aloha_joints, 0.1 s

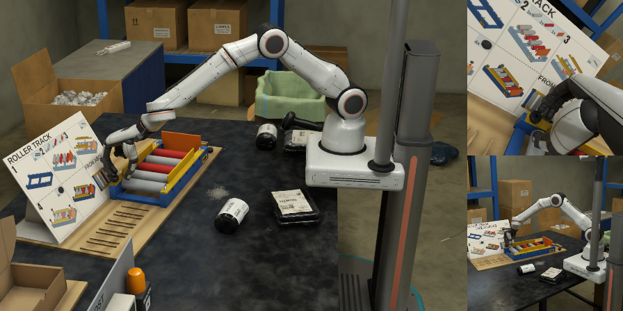R joints -21 46 79 -65 34 72, 818 215 101, 11 -3 -99, 96 -25 12, 38, tips 21 38 177, 35 99 179, 9 95 178, -14 57 94, -31 55 84. Torso joints 521. Base. Camera 206 1901 977, 12 -90 -42, -99 -13 0
[-0.374, 0.798, 1.387, -1.136, 0.585, 1.259, 0.28, 0.021, 0.038, 0.177, 0.035, 0.099, 0.179, 0.009, 0.095, 0.178, -0.014, 0.057, 0.094, -0.031, 0.055, 0.084, 0.521, 0.000, 0.000, 0.000]

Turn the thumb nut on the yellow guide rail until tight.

[-0.356, 0.841, 1.313, -1.074, 0.603, 1.170, 0.26, 0.021, 0.038, 0.176, 0.034, 0.093, 0.178, 0.010, 0.095, 0.178, -0.014, 0.058, 0.094, -0.030, 0.056, 0.084, 0.521, 0.000, 0.000, 0.000]
